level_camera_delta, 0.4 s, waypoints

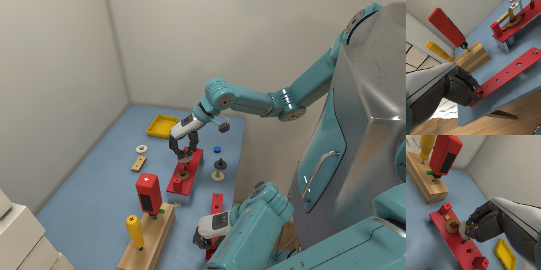R -57 523 547, 0 100 0, -99 0 -10, 5, tips 16 35 124, 24 55 125, 6 56 125. L 26 594 295, 0 100 0, 100 0 -8, 7, tips 15 -36 124, 24 -58 125, 6 -59 124. Base. Camera 657, 0 63 77, 100 0 0

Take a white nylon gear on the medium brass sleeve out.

R567490473500501500495t500510497i499495498m499495498 L500500500500500500493t502487496i498509497m500504498 B500500500
